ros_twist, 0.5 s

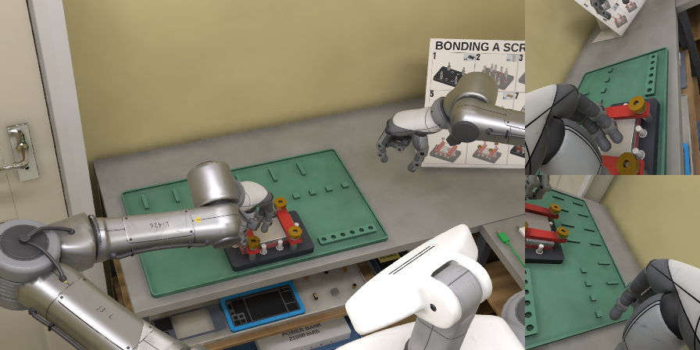R 621 -290 997, 0 0 -100, 71 70 1, 27, tips 14 21 134, 16 80 135, 7 47 80, -11 43 71. L 560 52 950, 0 -1 -100, -58 81 -1, 36, tips 14 -24 134, 26 -77 136, 7 -77 135, -11 -44 71. Base. Camera -352 407 2049, 67 -27 -69, -33 -94 5

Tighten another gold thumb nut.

right_twist: {linear: {x: 0.001, y: 0.000, z: -0.001}, angular: {x: 0.00, y: 0.00, z: 0.00}}
right_gripper: {position: 0.026}
right_thumb: {thumb_x: 0.000, thumb_y: 0.000, thumb_z: 0.000}
right_index: {index_x: 0.000, index_y: 0.000, index_z: 0.000}
right_middle: {middle_x: 0.000, middle_y: 0.000, middle_z: 0.000}
right_ring: {ring_x: 0.000, ring_y: 0.000, ring_z: 0.000}
left_twist: {linear: {x: 0.032, y: -0.033, z: 0.002}, angular: {x: -0.01, y: 0.00, z: 1.38}}
left_gripper: {position: 0.036}
left_thumb: {thumb_x: 0.000, thumb_y: 0.000, thumb_z: 0.000}
left_index: {index_x: 0.000, index_y: 0.000, index_z: 0.000}
left_middle: {middle_x: 0.000, middle_y: 0.000, middle_z: 0.000}
left_ring: {ring_x: 0.000, ring_y: 0.000, ring_z: 0.000}
cmd_vel: {linear: {x: 0.000, y: 0.000}, angular: {z: 0.000}}
